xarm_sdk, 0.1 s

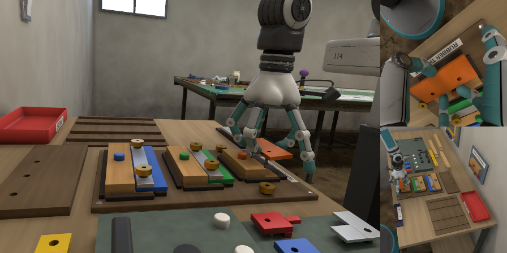R 401 76 39, 0 0 -100, 100 2 0, 46, tips 0 -32 133, 95 -31 142, 18 25 133, -18 25 134, -97 -31 142. Base. Camera 672 543 195, -24 -94 -23, -97 23 8
arm.set_servo_cartesian([401.0, 76.3, 39.3, -179.9, 0.1, 91.1])
arm.set_gripper_position(250)
arm.move_thumb(0.0, -32.0, 133.4)
arm.move_index(94.5, -30.6, 142.4)
arm.move_middle(18.2, 24.8, 133.5)
arm.move_ring(-18.1, 25.1, 133.6)
arm.move_little(-97.0, -31.1, 141.7)
base.move(0.0, 0.0, 0.0)

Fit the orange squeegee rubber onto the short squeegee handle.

arm.set_servo_cartesian([402.5, 76.1, 37.1, -179.9, 0.0, 91.1])
arm.set_gripper_position(170)
arm.move_thumb(0.0, -28.1, 131.6)
arm.move_index(94.2, -30.6, 142.6)
arm.move_middle(17.6, 21.2, 132.0)
arm.move_ring(-17.4, 21.4, 131.9)
arm.move_little(-97.0, -31.0, 141.8)
base.move(-0.1, 0.1, 0.0)
